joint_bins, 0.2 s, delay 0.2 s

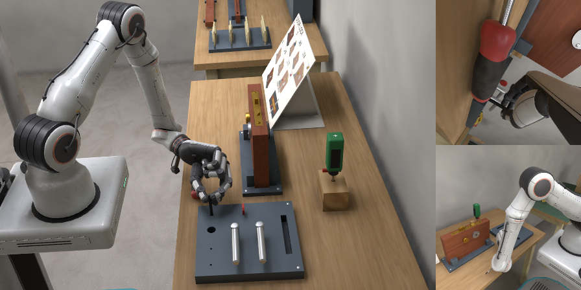R joints -58 55 116 -102 105 53, 415 101 89, 0 -99 -14, 100 0 0, 2, tips 22 53 176, 33 77 177, 9 77 177, -14 57 90, -30 56 81. Torso joints 567. Base. Camera 504 -978 1021, -4 82 -57, 100 0 -8

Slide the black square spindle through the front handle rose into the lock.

128 116 133 128 131 123 0 128 128 128 128 128 128 127 127 127 128 129 126 127 129 126 128 128 128 128
